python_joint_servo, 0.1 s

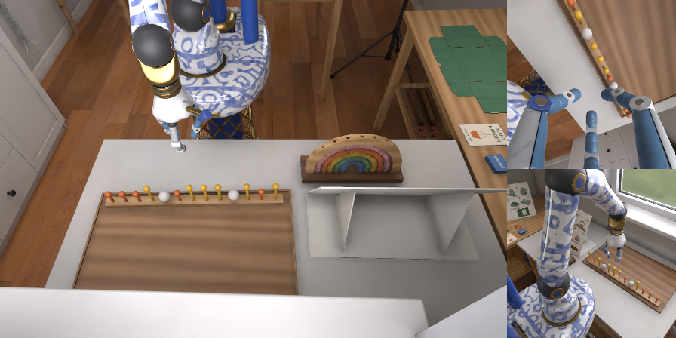R joints 22 11 26 126 -6 43 65, 407 9 232, 1 1 -100, 54 -84 0, 36, tips 0 -27 147, 23 13 147, -22 13 147. Torso joints 566. Base. Camera 939 229 836, -59 -6 -81, -4 100 -4
arm.servo_j([0.392, 0.189, 0.450, 2.204, -0.112, 0.759, 1.136])
arm.gripper.move(0.036)
arm.move_thumb(0.000, -0.027, 0.147)
arm.move_index(0.023, 0.013, 0.147)
arm.move_middle(-0.022, 0.013, 0.147)
torso.move(0.566)
base.move(0.000, 0.000, 0.000)

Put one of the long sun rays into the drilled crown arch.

arm.servo_j([0.495, 0.296, 0.438, 2.151, -0.188, 0.720, 1.075])
arm.move_thumb(0.000, -0.026, 0.147)
arm.move_index(0.022, 0.013, 0.147)
arm.move_middle(-0.022, 0.013, 0.146)
